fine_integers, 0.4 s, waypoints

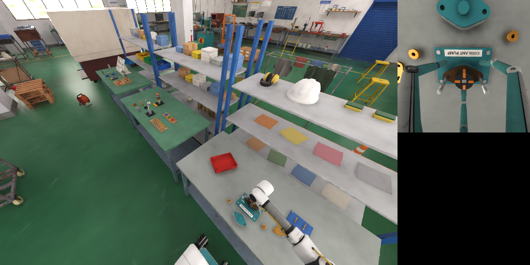R 537 6 901, 0 0 -100, 54 84 0, 92, tips 0 -52 200, 45 26 199, -46 26 200. Base. Camera 37 52 1987, 50 50 -71, 71 -71 0
53704,611,90108,-8877,-30098,-12,9156,0,-5173,19975,4512,2615,19937,-4564,2628,19979,0,0,0

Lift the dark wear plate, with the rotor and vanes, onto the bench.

53752,647,90046,-8912,-30142,-14,8308,0,-4823,19975,4099,2397,19937,-4145,2419,19979,-4,1,0
